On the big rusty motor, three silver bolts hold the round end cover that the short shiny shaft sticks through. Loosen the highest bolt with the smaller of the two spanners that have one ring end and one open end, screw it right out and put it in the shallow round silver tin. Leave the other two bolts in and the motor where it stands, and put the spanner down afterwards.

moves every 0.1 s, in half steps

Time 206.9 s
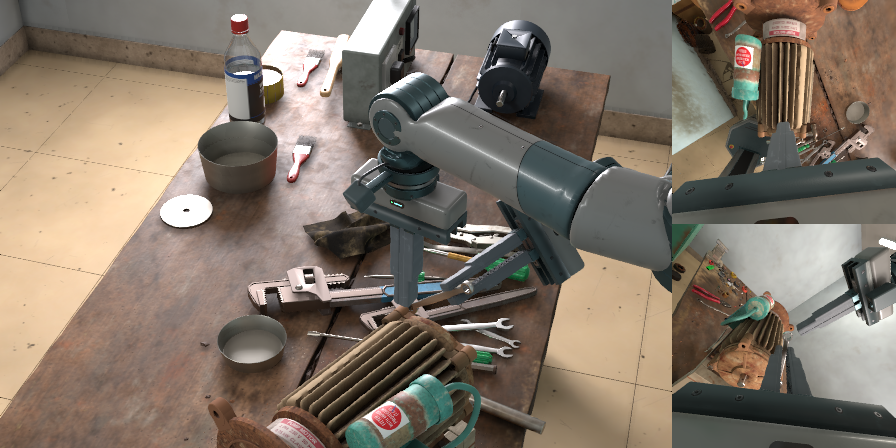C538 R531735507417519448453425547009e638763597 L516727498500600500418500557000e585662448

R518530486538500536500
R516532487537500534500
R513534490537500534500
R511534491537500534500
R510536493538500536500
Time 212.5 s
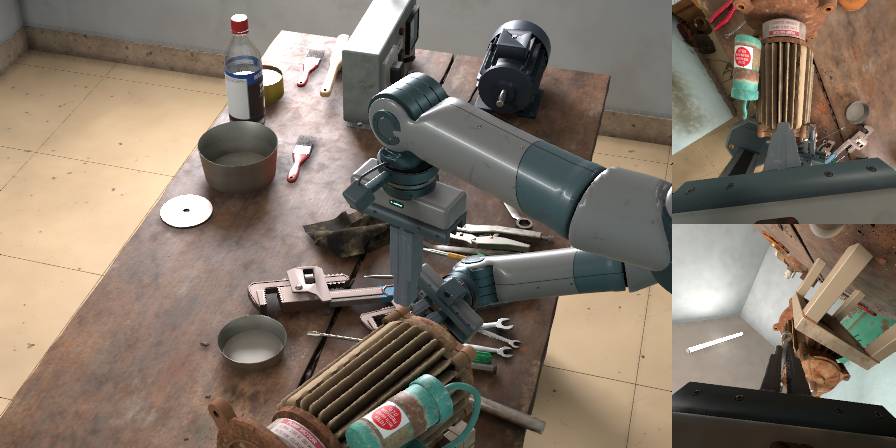C538 R511772526442472423566540436009e630762568 L516727498500600500418500557000e585662447

R509484492
R510482493e509502500
R510484493e508502508
R508484494e508502514
R504486498502500506500e500502515
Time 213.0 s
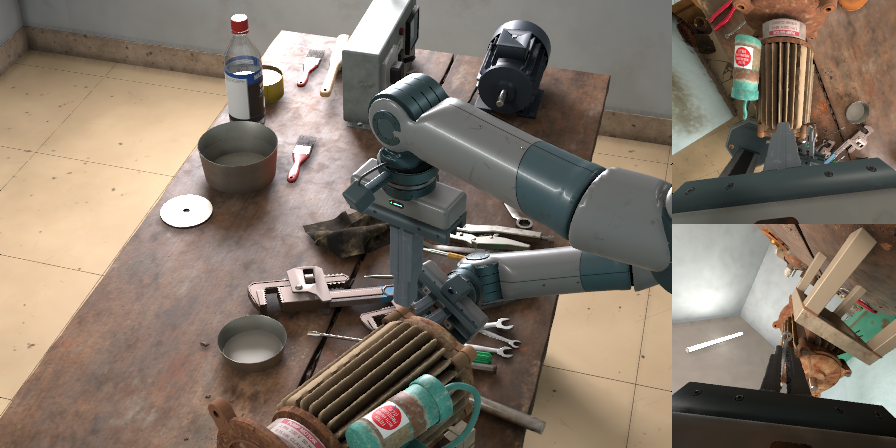C538 R513770525442473423566540436009e633763569 L516727498500600500418500557000e585662447

R499488503507500510500
R495484504512500517500
R492482508518500521500
R490478511523498527500
R485472515530498533500
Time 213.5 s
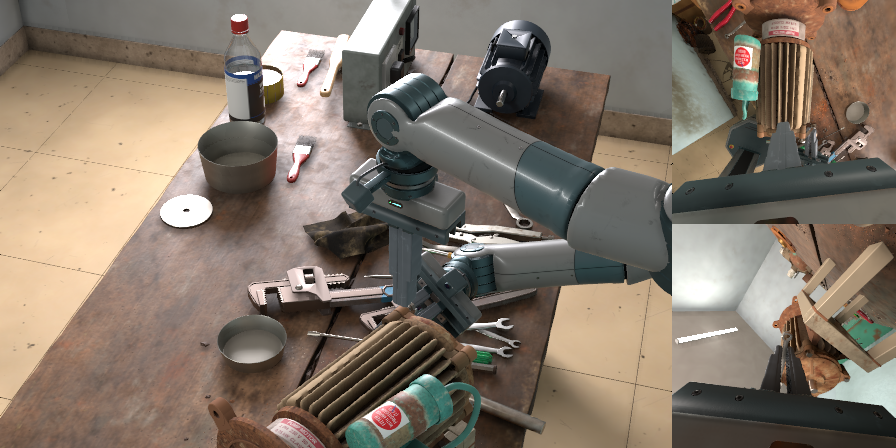C538 R511768527444475421561552440009e631763573 L516727498500600500418500557000e585662447

R483468516534498538500
R485462515534500538500
R487460515532500538500
R488458512532500538500
R489458509532498538500
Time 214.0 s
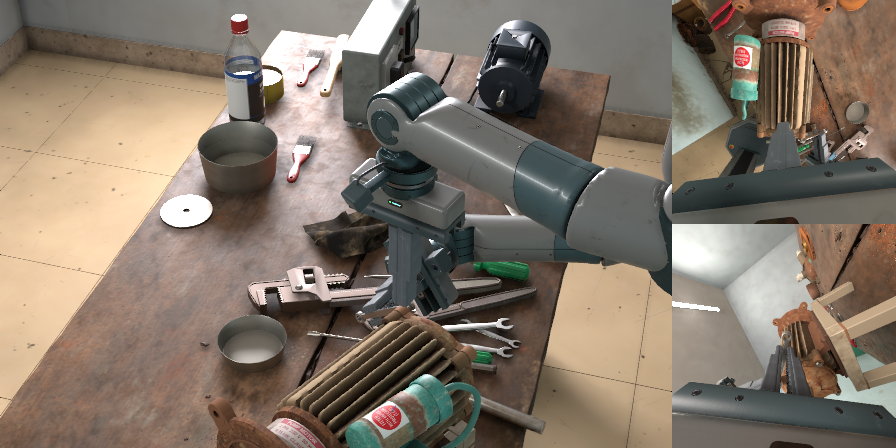C538 R507763531450482415545579457009e625764581 L516727498500600500418500557000e585662447

R491456508532498538500
R494456507532498538500
R495456504532498538500
R499456503531498537500
R500456500531498537500
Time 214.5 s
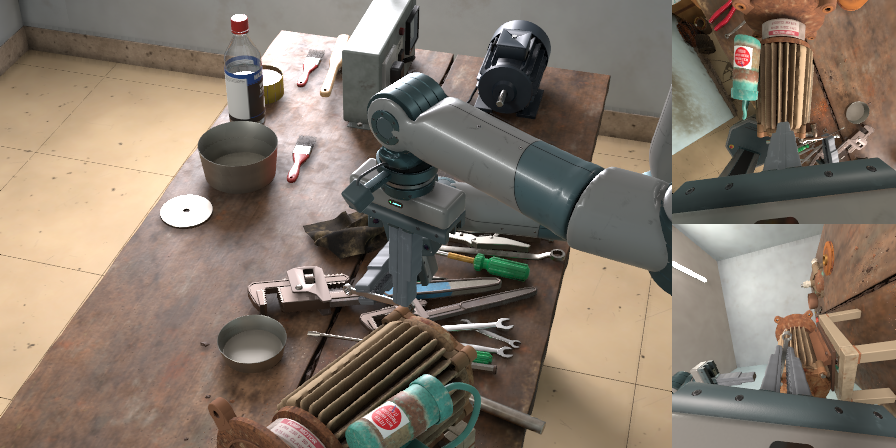C538 R504756534454492412522595480009e621763588 L516727498500600500418500557000e585662447

R502456499531498537500
R503454497534498538500
R507454495534498538500
R508456494533498536500e481496517
R509458492531496537500
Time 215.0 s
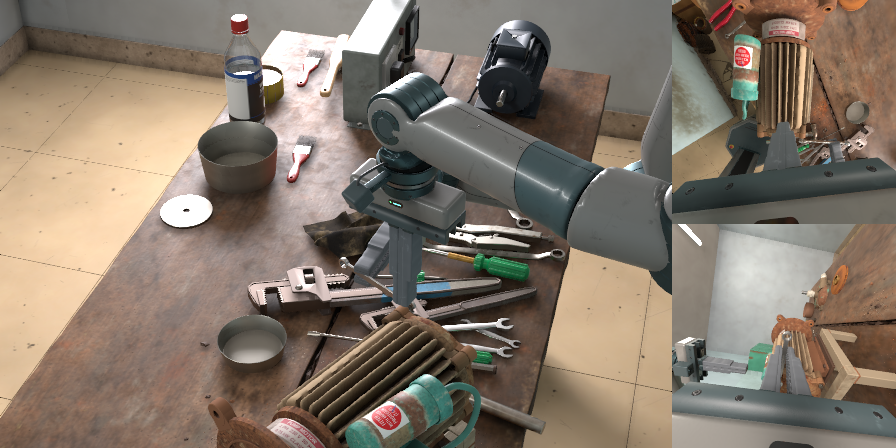C538 R503748534454503411497600505009e618763593 L516727498500600500418500557000e585662447

R510458489531496537500
R514458487533496536500
R516460487533498536500
R518460486533498536500
R519462483533496536500
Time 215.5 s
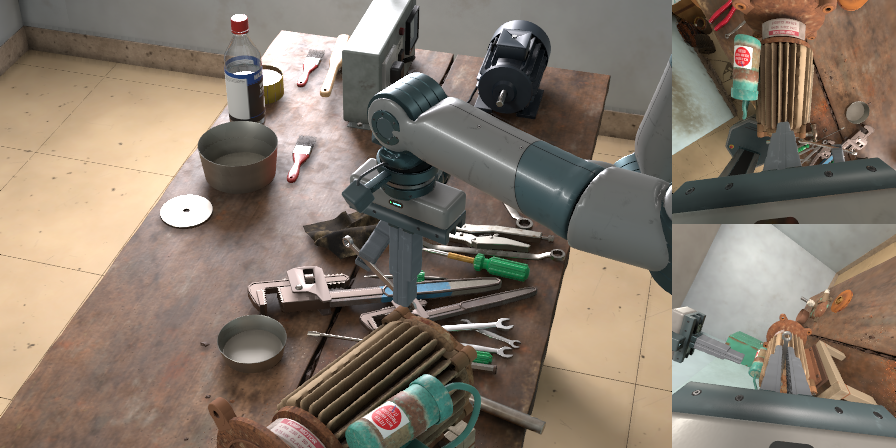C538 R504741533452513413472591529009e617762598 L516727498500600500418500557000e585662447

R521464482533496536500e490496511
R522466480533496536500
R524468479533498536500
R525470478533498536500
R527472477533498536500
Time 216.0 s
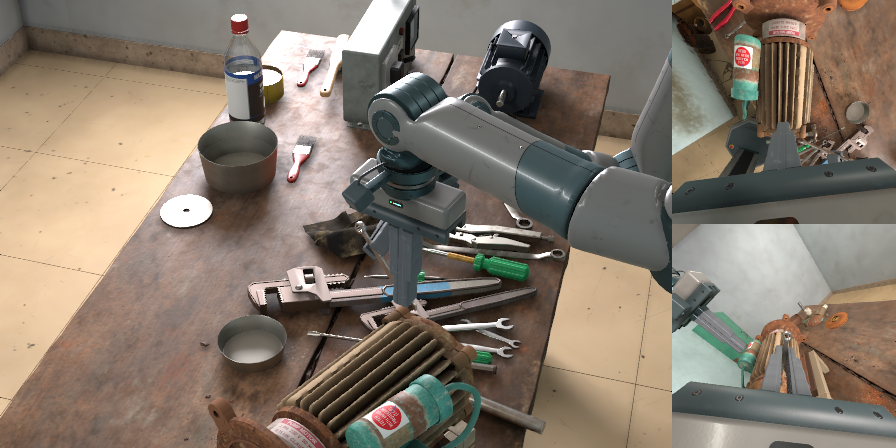C538 R508734530448522417450571550009e616761600 L516727498500600500418500557000e585662447

R526474475532496534500
R528478475534496533500
R528480475534496533500e497502499
R530482474535498535500
R530484474533498536500
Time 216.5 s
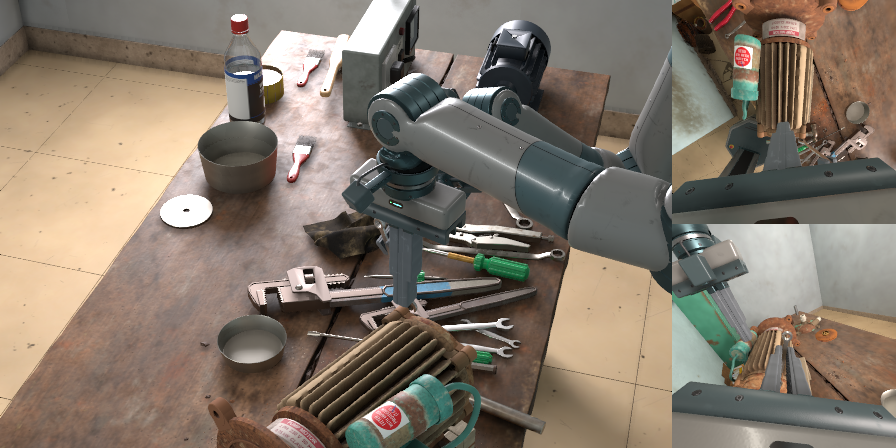C538 R512729526442528423436542564009e616761600 L516727498500600500418500557000e585662447

R532486473535498535500
R532490473535498535500
R531492471535498535500
R532496473535496535500
R531498471535496535500e518504490
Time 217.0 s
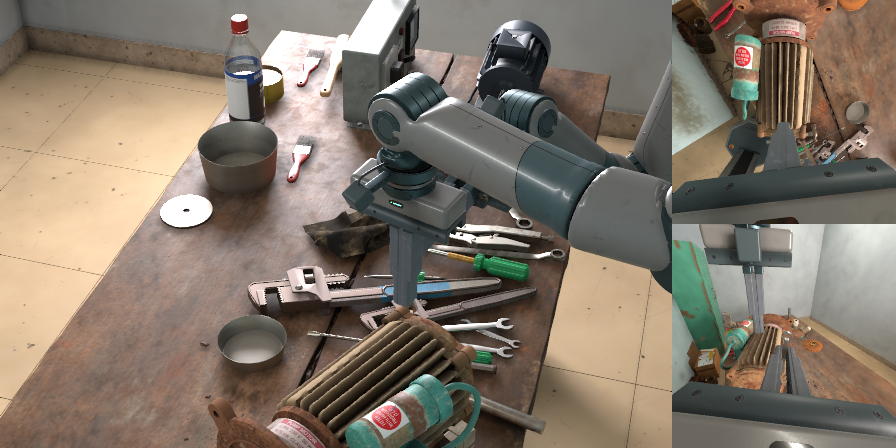C538 R518727520434530431429507570009e619762599 L516727498500600500418500557000e585662447

R532500473535498535500e522504486
R531504471535498535500
R532506473535498535500
R530508474537498534500
R528512475537498534500
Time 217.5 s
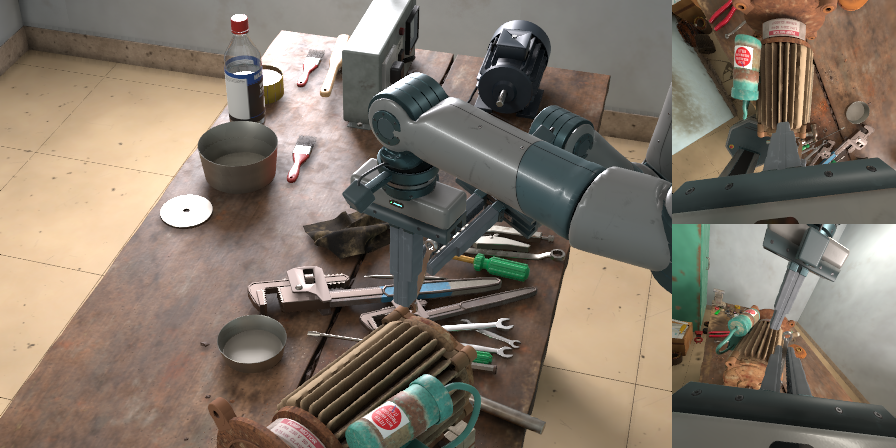C538 R523728515428529437431476568009e625763596 L516727498500600500418500557000e585662447

R528514475537498534500
R529516476535498535500
R527520477537500534500
R525522478537500534500
R524524479537500534500
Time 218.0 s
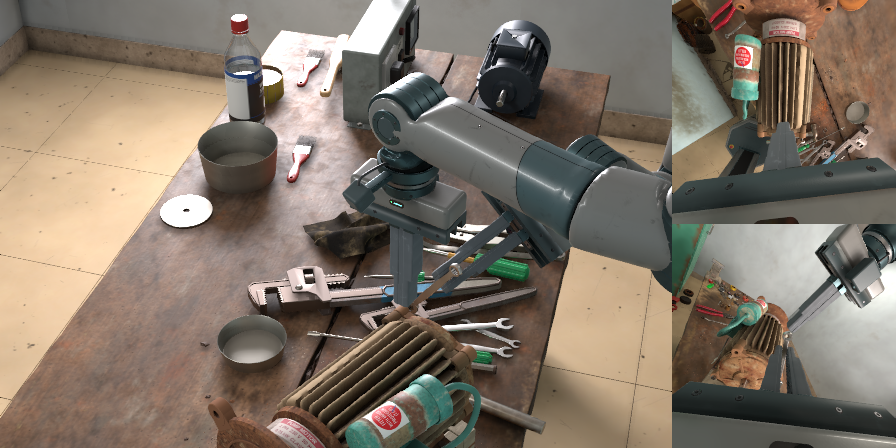C538 R528731510420524445443441557009e634763595 L516727498500600500418500557000e585662448

R522526481537500534500
R521528482537500534500
R520530485537500534500
R518532486537500534500
R516532487537500534500
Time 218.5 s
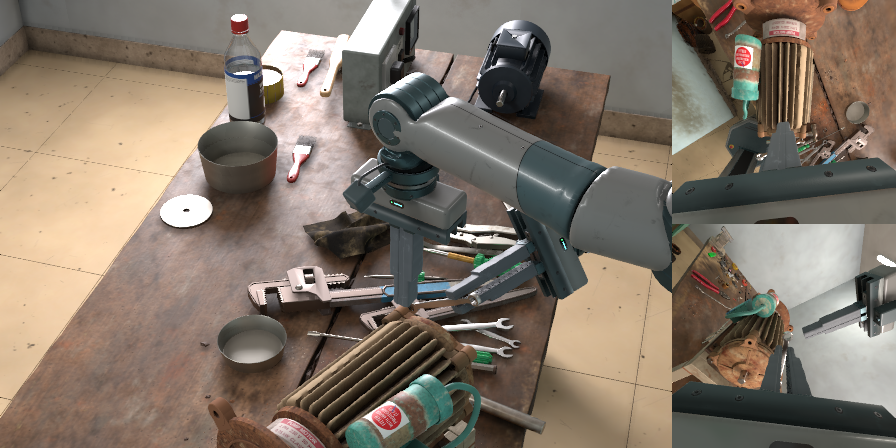C538 R532737506415515450462416539009e642763596 L516727498500600500418500557000e585662448

R513534490537500534500
R511534491537500534500
R510536493538500536500
R507536495537500534500
R506532498533500531500
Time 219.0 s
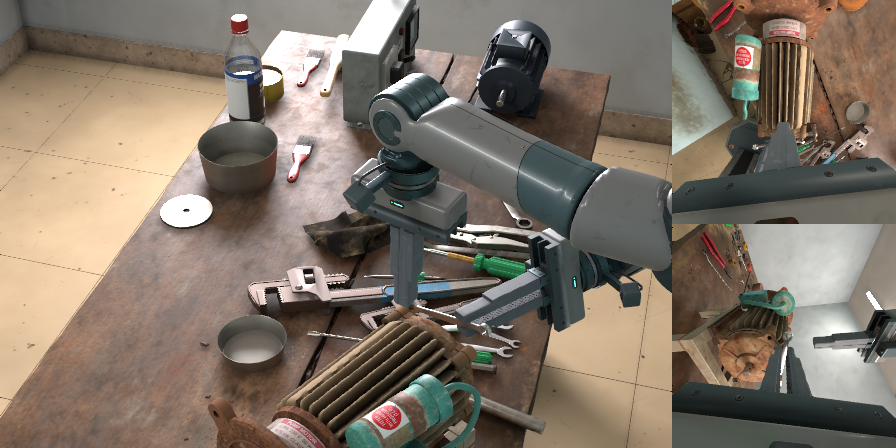C538 R534744504412505452485402516009e650762596 L516727498500600500418500557000e585662448

R502528499529502527500
R501522502524502520500
R501516502517502514500
R501502502505502502500
R503492501494502492500
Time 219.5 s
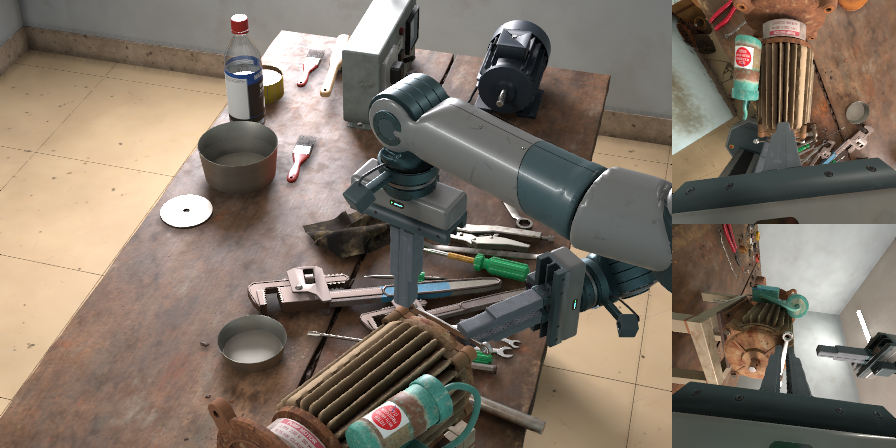C538 R535749504412500452499400502009e655761594 L516727497500600500418500557000e585662448

R506486498488502488500
R510486493489500490500
R517490488
R520494485
R516498487
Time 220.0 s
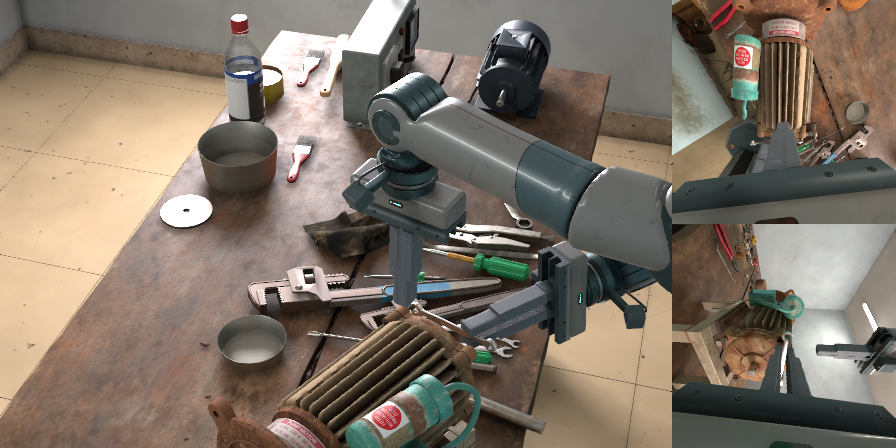C538 R536747502412504453492401508009e654761594 L516727498500600500418500557000e585662448

hold
R503502497
hold
hold
R503498501
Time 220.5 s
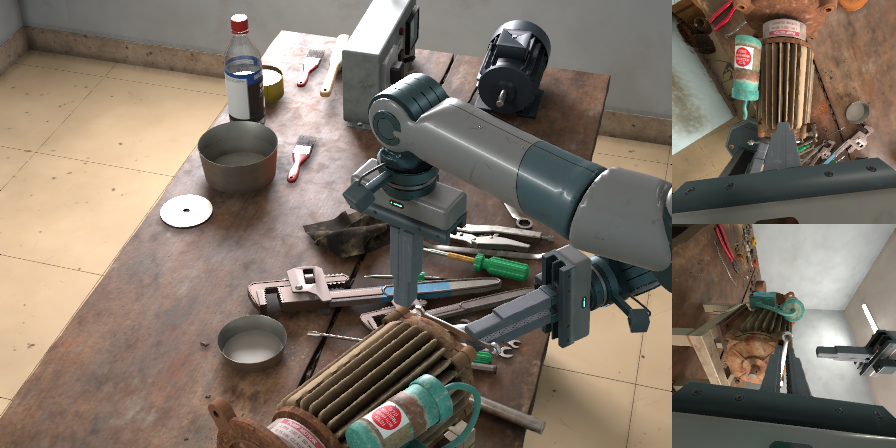C538 R537747501412503453492401508009e656761593 L516727498500600500418500557000e585662447

hold
hold
R504498500
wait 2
R509482505489502490500
R512466512476502475500
R505446517457502457500
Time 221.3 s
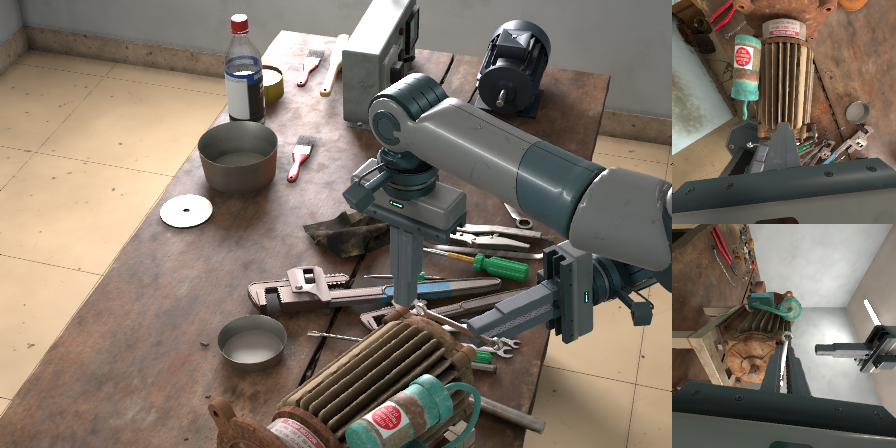C538 R538745502412506453487402513009e655761593 L516727498500600500418500557000e585662448

R492432521443500444500
R474420531427500427500
R459414542417498414500
R445420554410498408500e364510483
R438430562406498405500e361502491
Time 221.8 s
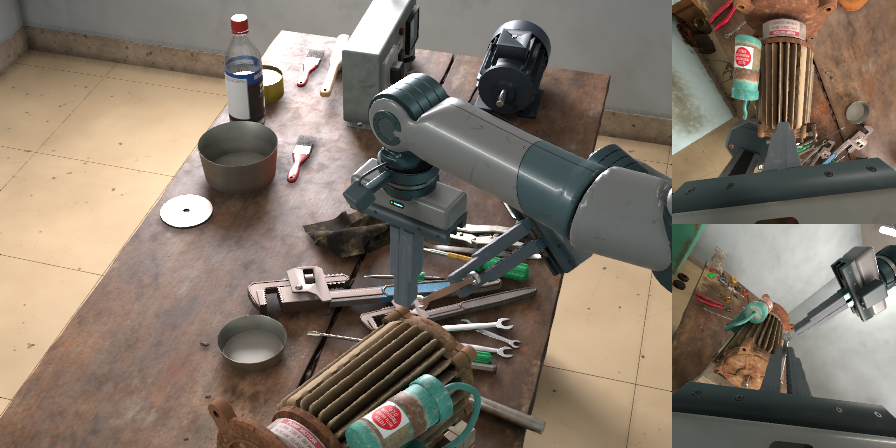C538 R531730510420525445443440557009e636764593 L516727498500600500418500557000e585662448

R432452569406498405500e376494506
R428470575407498407500e393488520
R426494580406500405500e420488526
R422516582404500404500e444490522
R427540578402500401500e466494508
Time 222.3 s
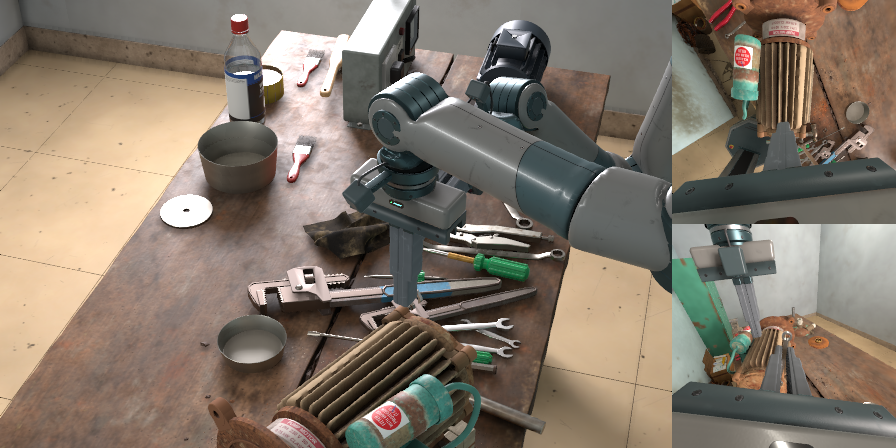C538 R515726526441529425432533566009e616762597 L516727498500600500418500557000e585662447

R431562572400502400500e483498492
R445582559400502400500e497502473
R458600544400502400500e506504458
R475612528400502400500e513506444
R491620510401502397500e520506435
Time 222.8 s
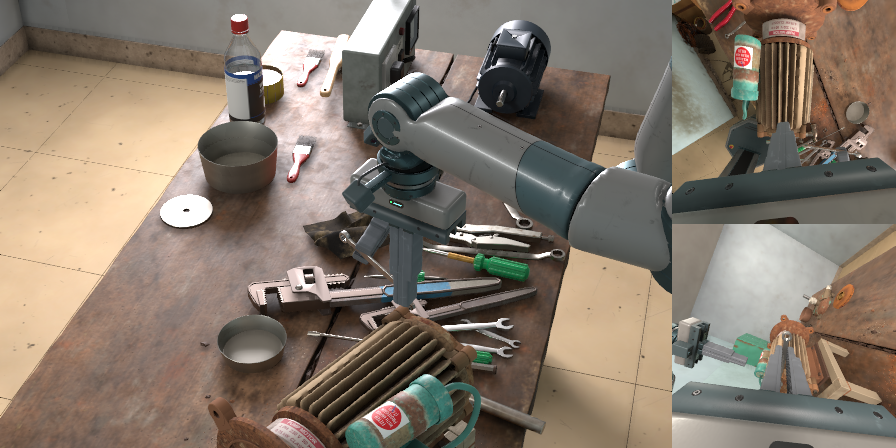C538 R503744538456505411486598513009e615762592 L516727498500600500418500557000e585662447

R511620491401502397500e530506424
R528616475401502399500e540504417
R542602462409502407500e548502416
R548582455418500418500e553500420
R544558457434500433500e547498434
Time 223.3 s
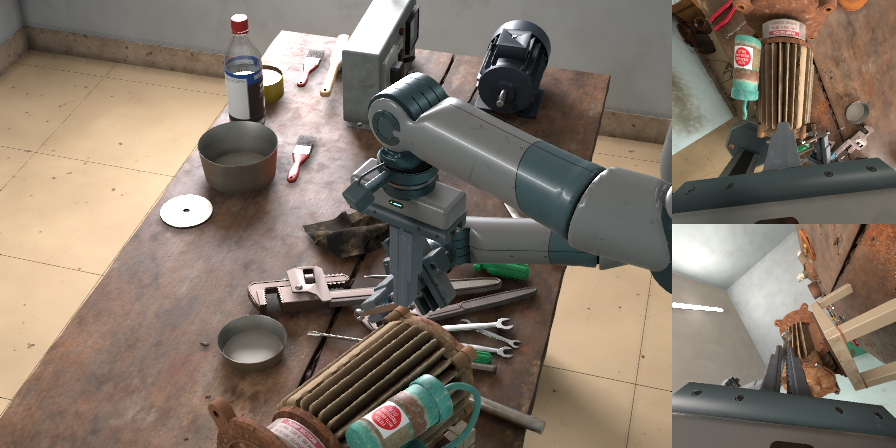C538 R508767533448477417551569449009e625763575 L516727498500600500418500557000e585662447

R539538464449500448500e540496447
R526522474468500466500e525496463
R512510482483500481500
R501502487
R495496489
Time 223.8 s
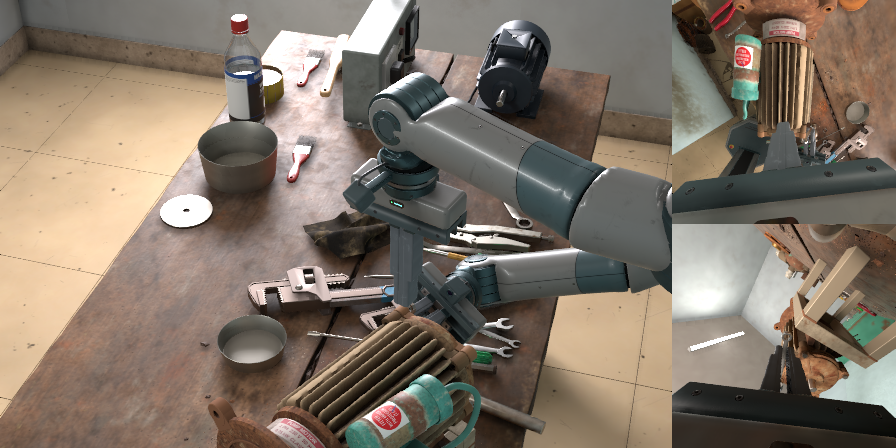C538 R512773528442472424565540436009e631762567 L516727498500600500418500557000e585662447

hold
R500496496
hold
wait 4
R501498497
hold
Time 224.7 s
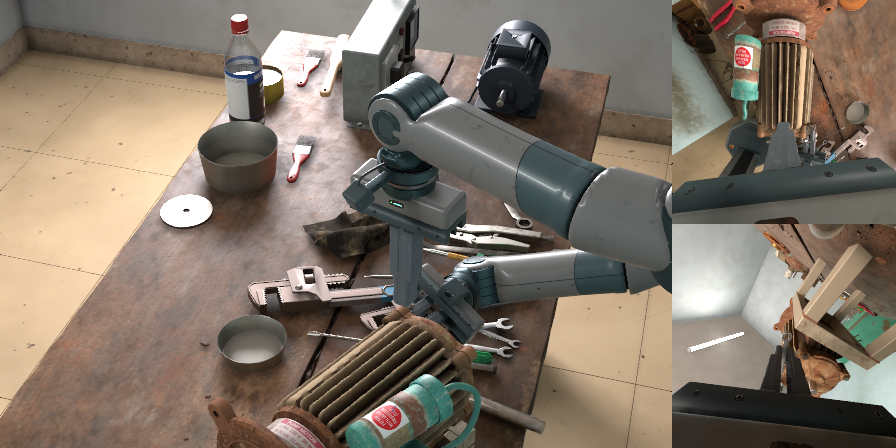C538 R511773527442472424565540436009e630762567 L516727498500600500418500557000e585662447

hold
R502496499
hold
hold
R506492498
R508488494e505502511
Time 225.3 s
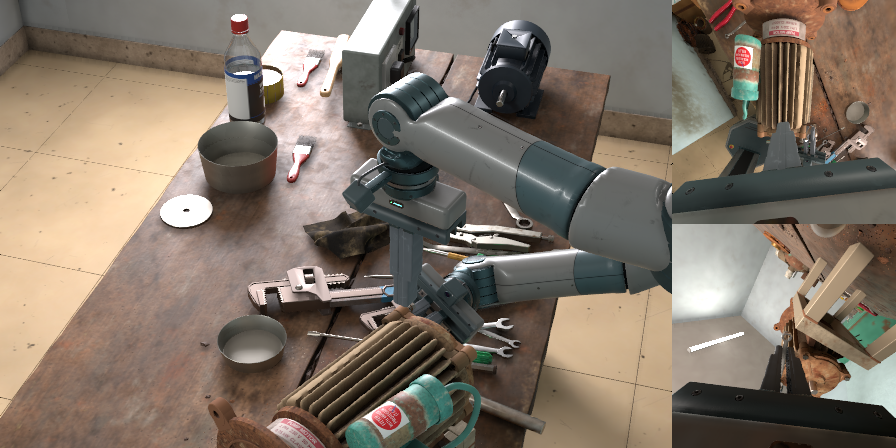C538 R511772526442472424565540436009e630762567 L516727498500600500418500557000e585662447

R509484492e509504516
R510482493e510504518
R509482492
R508484494
R504488498502498504500
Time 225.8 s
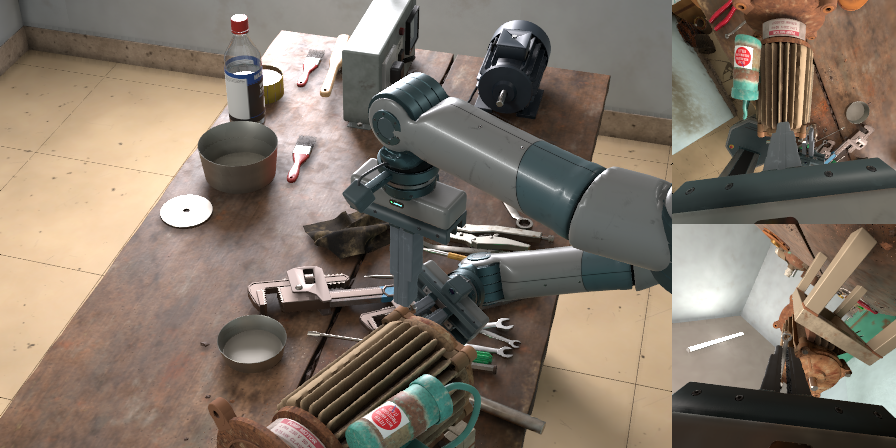C538 R513770525442473424565540436009e633763569 L516727498500600500418500557000e585662447

R499488503506498508500
R496484506512498517500
R491482510518500521500
R489476514523500527500
R485472515530500533500
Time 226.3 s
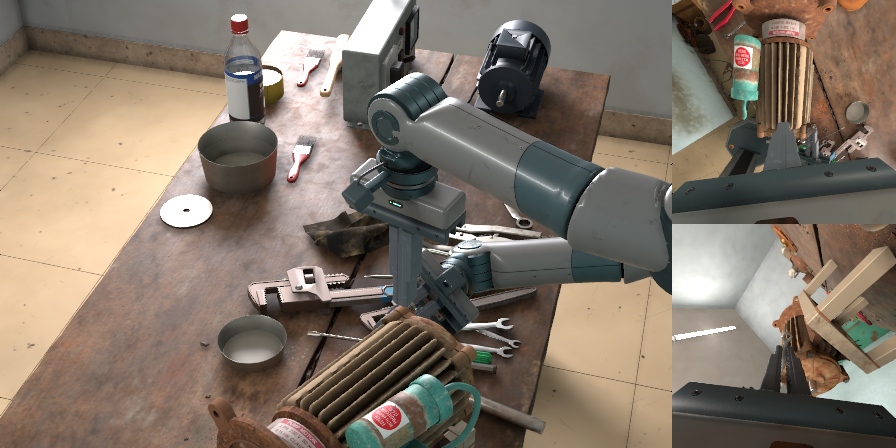C538 R510768528445475420560555442009e631763573 L516727498500600500418500557000e585662447

R483468516533500536500
R485462515534498538500
R486460513532498538500
R488460512532498538500
R491460508531498537500
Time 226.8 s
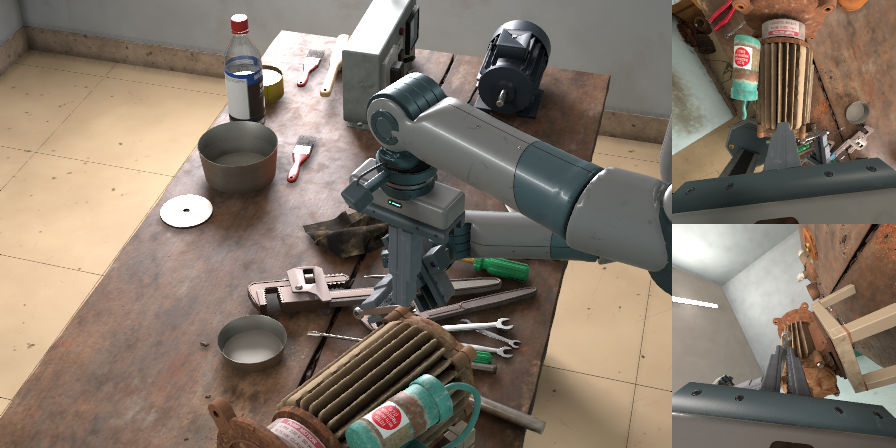C538 R506762532451483414543581460009e625764580 L516727498500600500418500557000e585662447

R492458508531500537500
R494458507531500537500
R495456504532498538500
R497456503531498537500
R501456502531498537500
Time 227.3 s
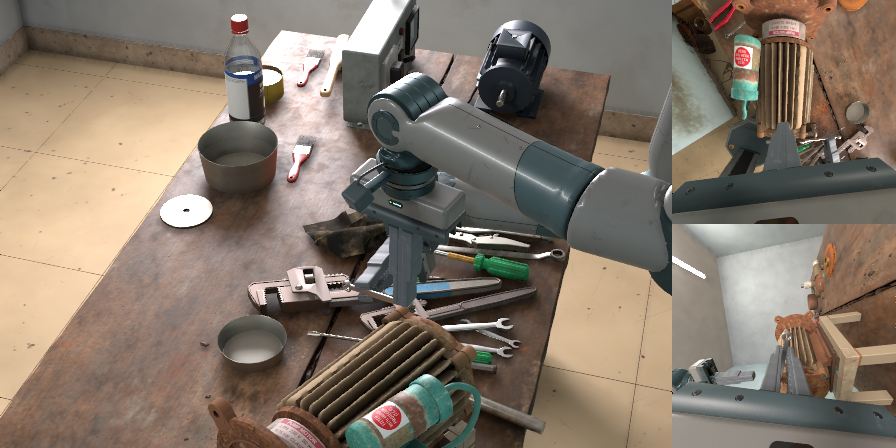C538 R504755534454493412519597483009e621763587 L516727498500600500418500557000e585662447

R502456499531498537500
R504456498531498537500
R505456496531496537500e479496518
R508456494531498537500
R509458492533498536500
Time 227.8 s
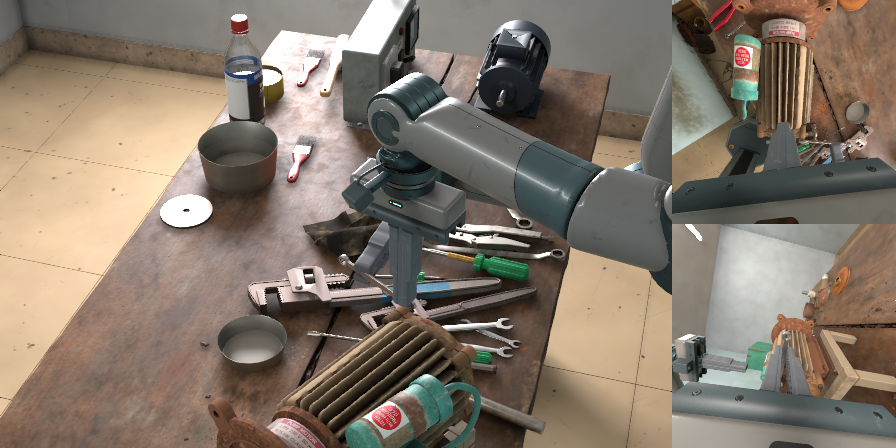C538 R503747534454504411493600507009e618763592 L516727498500600500418500557000e585662447

R511458491532498534500
R513460490532496534500
R514460487530496535500
R516462487531498537500
R518462486533498536500
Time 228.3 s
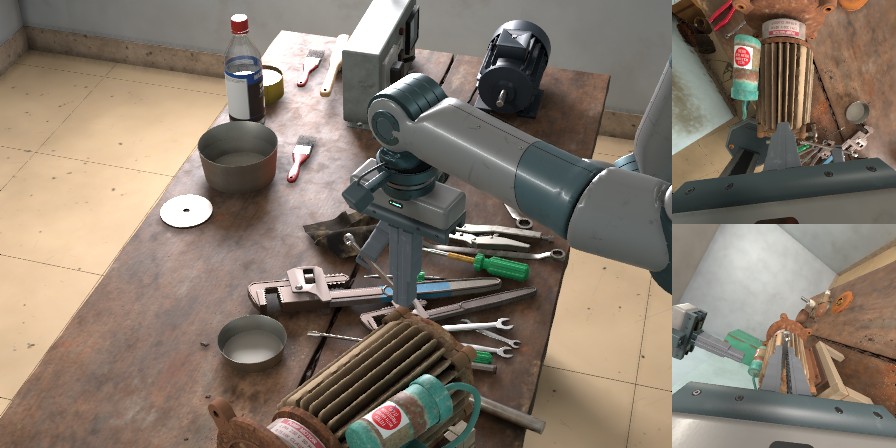C538 R505740533452514413469590531009e616762597 L516727498500600500418500557000e585662447

R521464482533498536500e491498508
R521466482533498536500
R522468481533498536500
R524470479532498534500
R525472478533498536500
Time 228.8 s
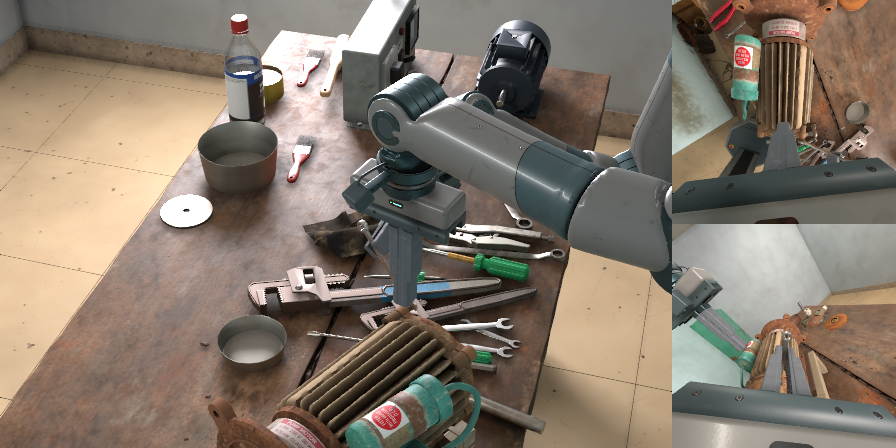C538 R508733530448523418449569552009e616762599 L516727498500600500418500557000e585662447

R525474478532498534500
R527476477533498536500e500500500
R528478475533498536500e501500497
R528480475533498536500e502500495
R530482474533498536500e505502496
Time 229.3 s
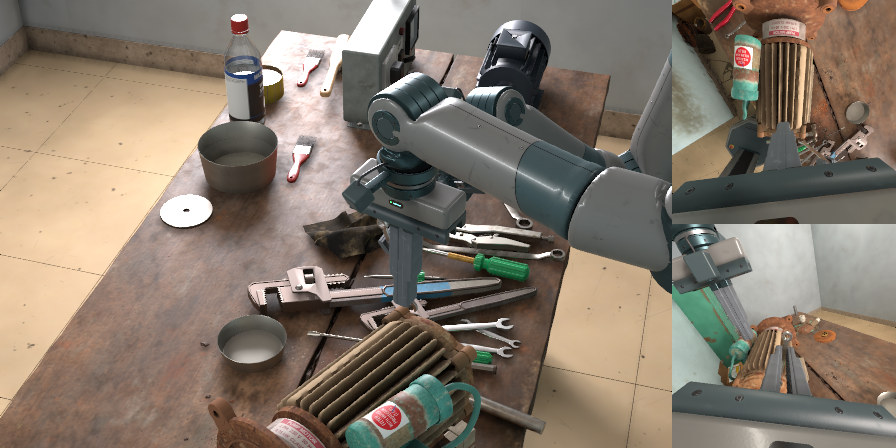C538 R513729525441528424435539565009e616762599 L516727498500600500418500557000e585662447

R530486474533498536500e507502495
R532488473533498536500e508502494
R532490473535498535500e512502493
R532494473535498535500e514502492
R532496473534498533500
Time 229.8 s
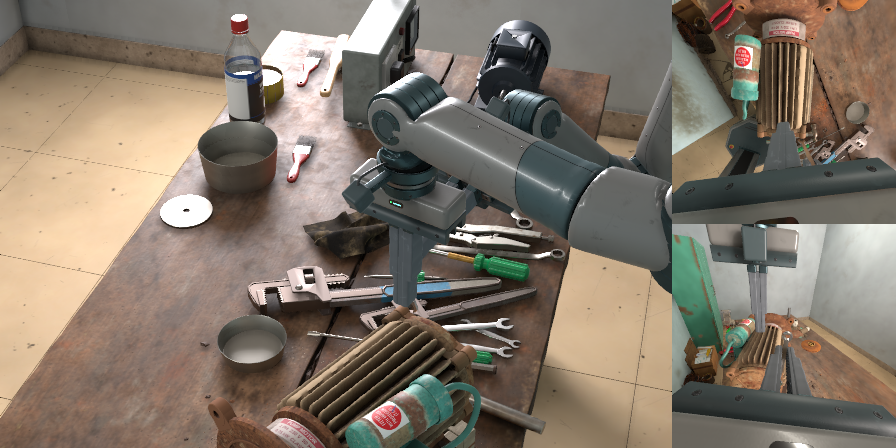C538 R518727520434530431429507570009e619762597 L516727498500600500418500557000e585662447

R532498473534498533500
R532502473535498535500
R532504473535498535500
R530508474535498535500
R530510474537498534500
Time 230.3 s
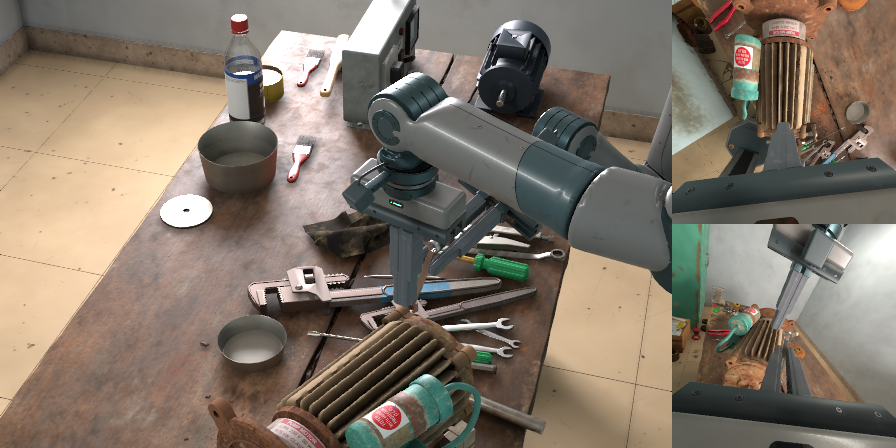C538 R524728515426529439432470567009e625763595 L516727498500600500418500557000e585662447

R528514475538498536500
R528516475538498536500e540502496
R527518477536498537500
R525520478535498535500
R524522479537500534500
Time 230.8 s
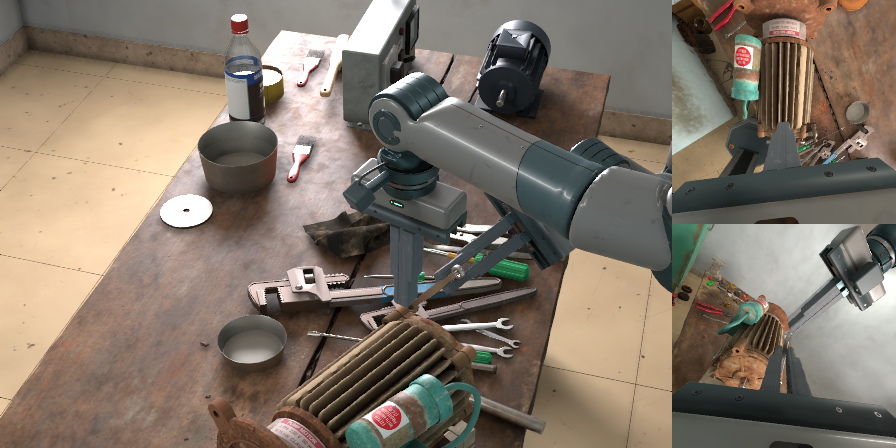C538 R529732510420523445444438555009e634763595 L516727498500600500418500557000e585662448

R522524481537500534500
R521528482537500534500
R521530484537500534500
R518530486537500534500
R516532487537500534500
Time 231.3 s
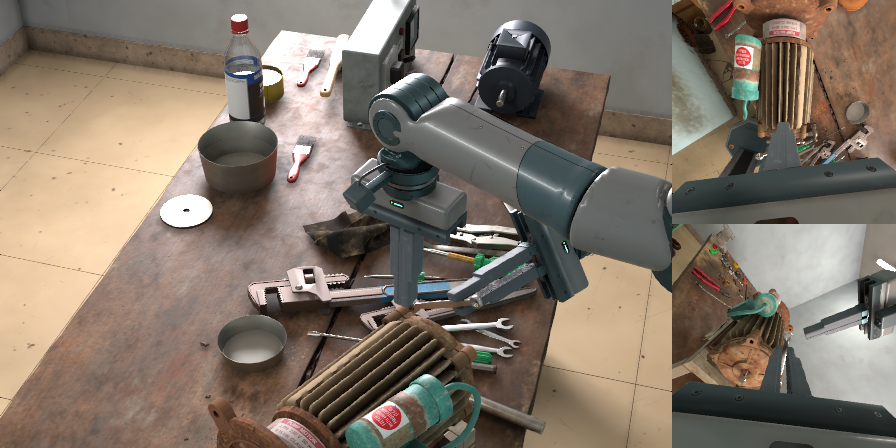C538 R533738506415515450464414537009e643763596 L516727498500600500418500557000e585662448

R513532490537500534500
R511534491537500534500
R510536493538500536500
R507536495537500534500
R506532498533502531500
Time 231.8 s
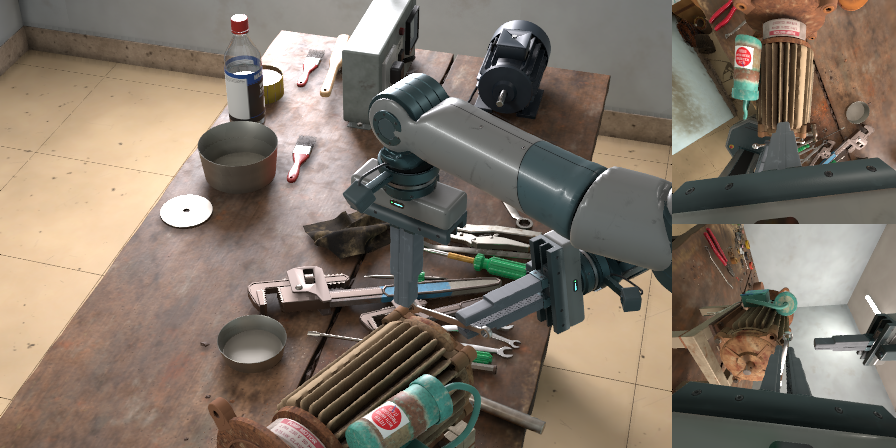C538 R535745504412505452488402513009e651762596 L516727498500600500418500557000e585662448

R503526501529502527500
R501522502522502521500
R501514502515502515500
R501502502503502503500
R503490501494502492500
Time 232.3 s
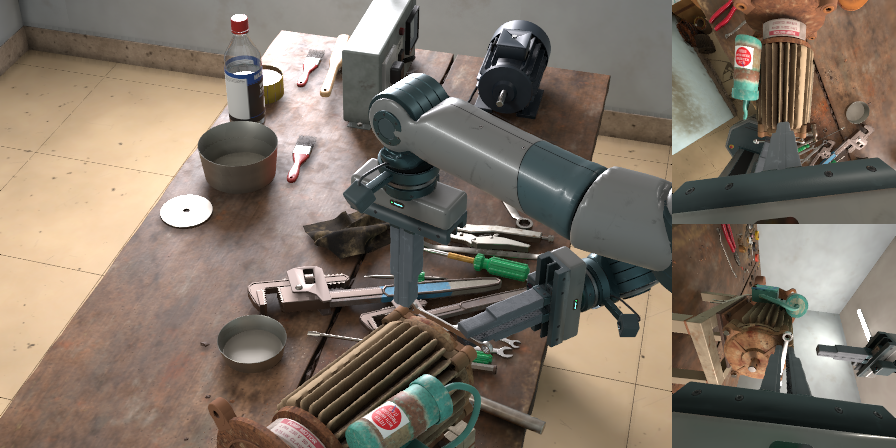C538 R535748504412501453498400503009e656761593 L516727498500600500418500557000e585662448

R506486498491500489500
R510486493489500490500
R517490488
R520494485
R516496487
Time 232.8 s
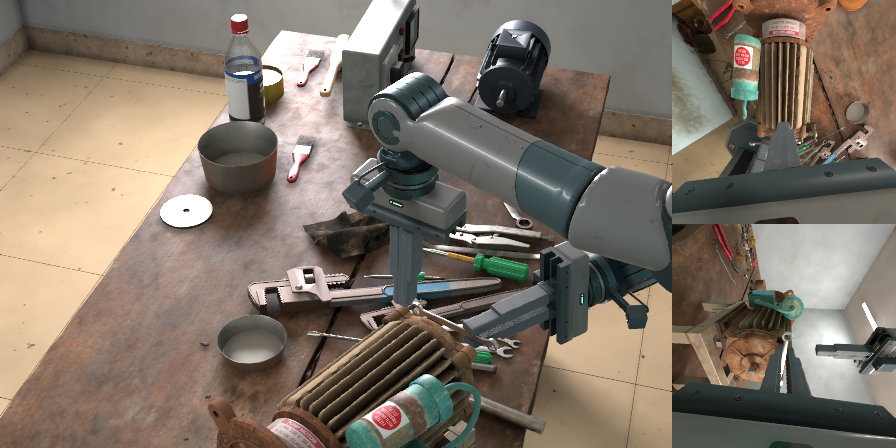C538 R537747502412503453492401508009e656761593 L516727498500600500418500557000e585662448

R509500492
hold
hold
hold
hold
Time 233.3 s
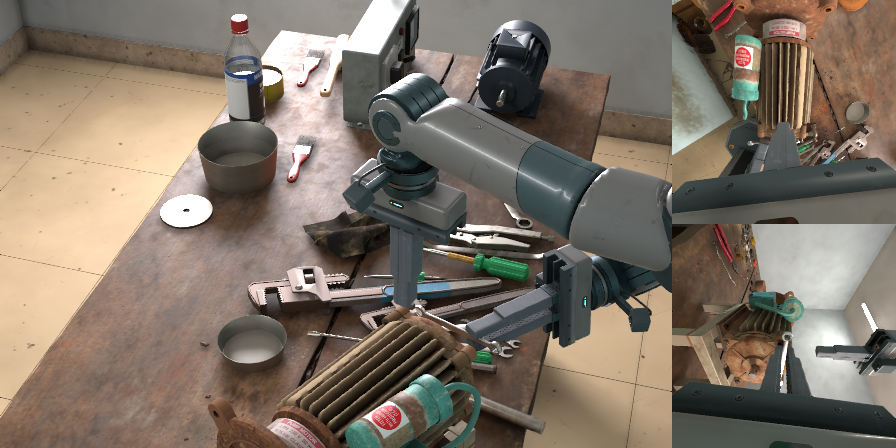C538 R537747501412503453492401508009e657761592 L516727498500600500418500557000e585662447

R509484505491500489500
R511468510476502475500
R504446518459502457500
R490432522445500443500
R472420532427500427500
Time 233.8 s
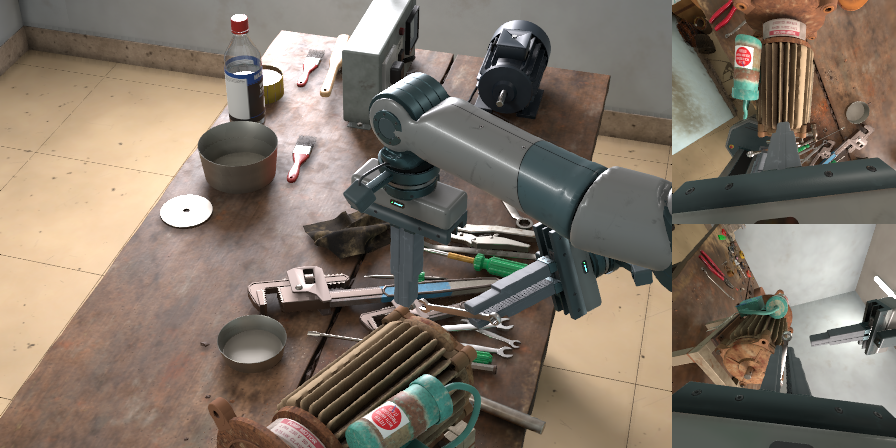C538 R537738505414514451467411532009e651762594 L516727498500600500418500557000e585662448

R459414542416500417500
R447420554410498408500
R438430564406498405500
R431452572406498404500e368496507
R425470578406498404500e389490516
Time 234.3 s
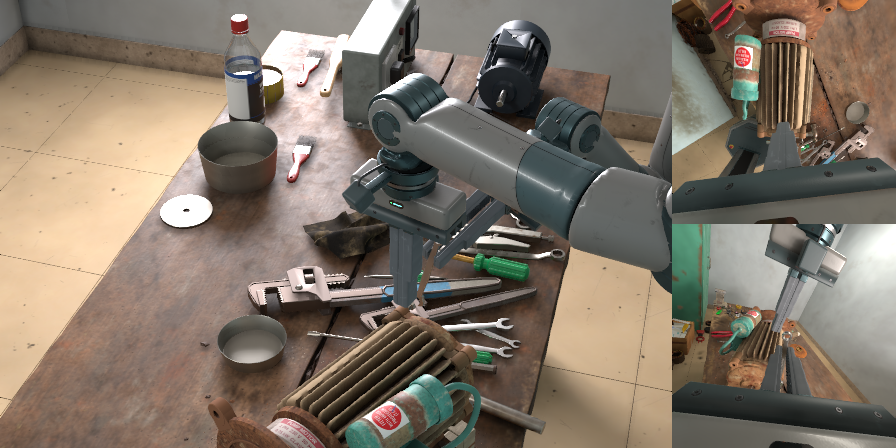C538 R523725518430531435429486569009e625763593 L516727498500600500418500557000e585662447

R422496582403500403500
R422516582402500401500
R427542578400502400500e468494507
R433564571400502400500e483498490
R444586557400502400500e499504468
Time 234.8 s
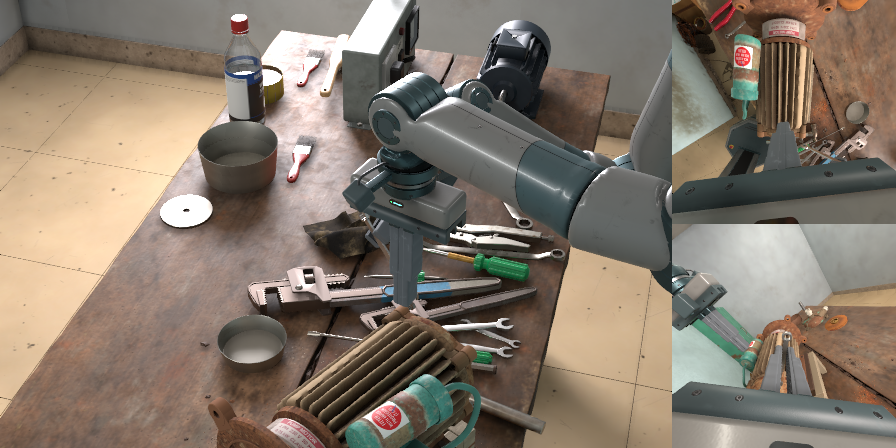C538 R508731532450523417449570550009e614762596 L516727498500600500418500557000e585662447

R458602544400502400500e505504456
R476612526400502400500e514506442
R493618509401502399500e521506434
R515620489401502399500e532506423
R532616473401502399500
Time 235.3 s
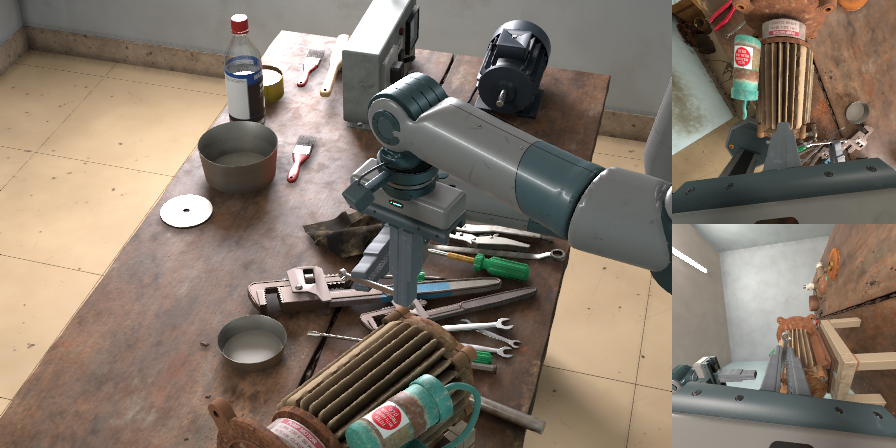C538 R503757537454489412525594475009e617763585 L516727498500600500418500557000e585662447

R543600459408500405500
R548580455420500417500
R543556459436500434500
R537538464452500449500
R523520473469500468500
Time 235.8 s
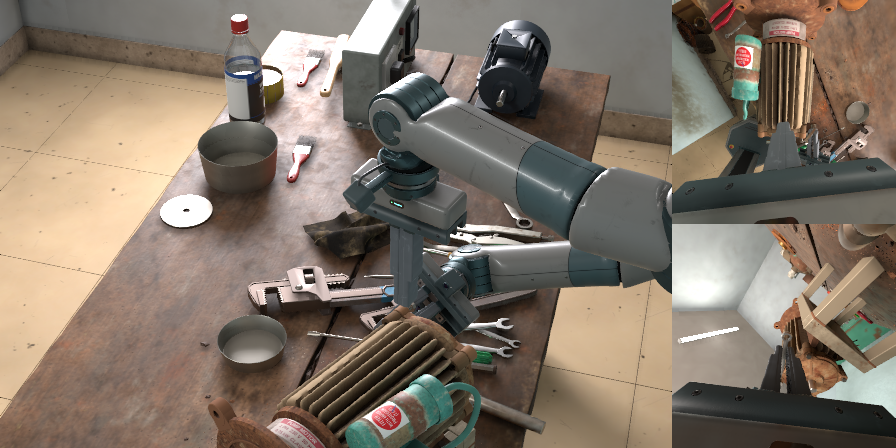C538 R512772529443473422564545438009e629763570 L516727498500600500418500557000e585662447

R509508481
R501500487
R498496490
R499496492
R500496496500500500500
